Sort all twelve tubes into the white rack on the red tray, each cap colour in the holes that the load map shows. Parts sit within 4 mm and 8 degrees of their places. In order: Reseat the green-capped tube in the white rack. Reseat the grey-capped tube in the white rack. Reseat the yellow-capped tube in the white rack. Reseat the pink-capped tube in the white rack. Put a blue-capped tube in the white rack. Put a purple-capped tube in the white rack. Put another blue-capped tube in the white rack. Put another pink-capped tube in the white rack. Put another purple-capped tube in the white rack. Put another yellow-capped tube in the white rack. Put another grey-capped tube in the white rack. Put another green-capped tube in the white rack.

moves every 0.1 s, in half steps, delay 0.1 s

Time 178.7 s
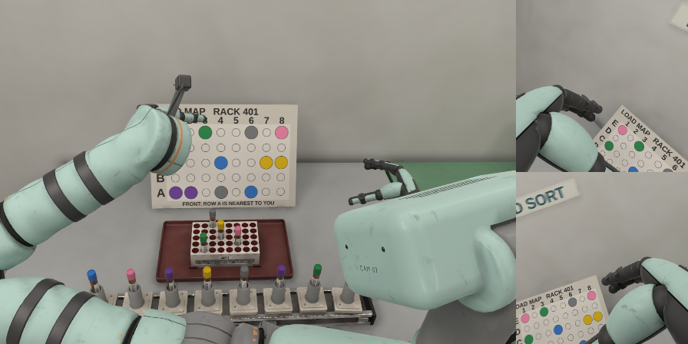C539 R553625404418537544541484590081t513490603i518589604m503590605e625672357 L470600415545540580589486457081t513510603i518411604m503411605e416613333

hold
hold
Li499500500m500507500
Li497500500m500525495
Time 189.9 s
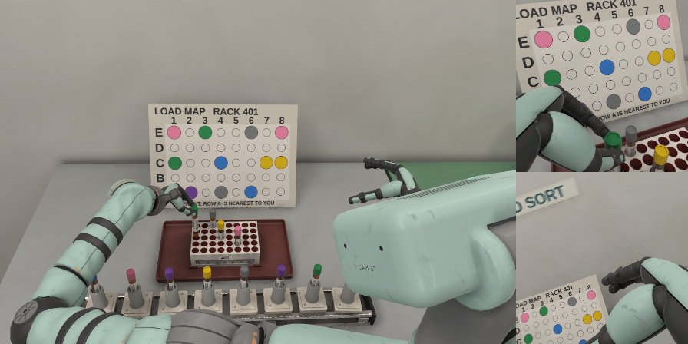C539 R553625404418537544541484590081t513490603i518589604m503590605e624672357 L469684444563577509514500401006t513475605i513451606m505463553e425656345

L500510500
L501512498
L502506496
hold
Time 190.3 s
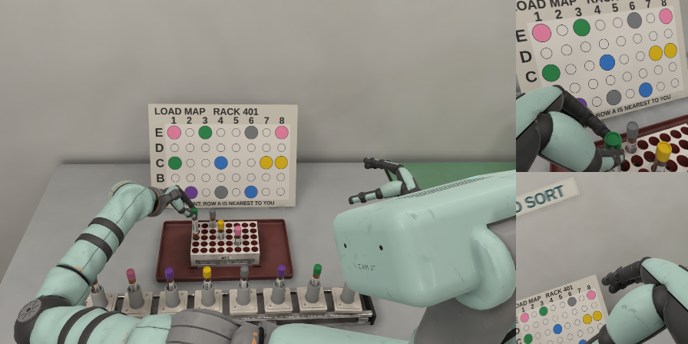C539 R553625404418537544541484590081t513490603i518589604m503590605e624672357 L469687444563577508514498401006t513475605i513451606m505463553e426657346

hold
hold
L503510499
L503524499
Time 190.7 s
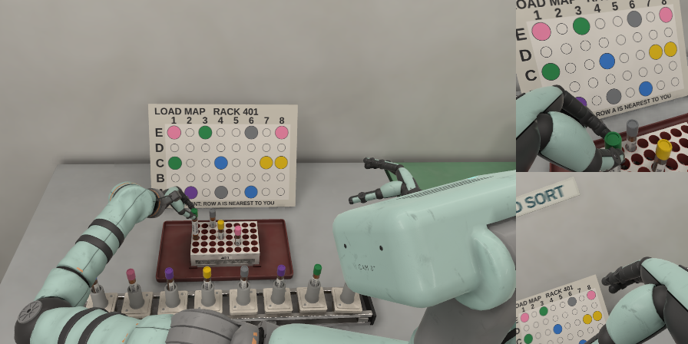C539 R553625404418537544541484590081t513490603i518589604m503590605e624672357 L469687444563577508514498401006t513475605i513451606m505463553e426657346

L502528496
L500528496
L502524496
L503516499
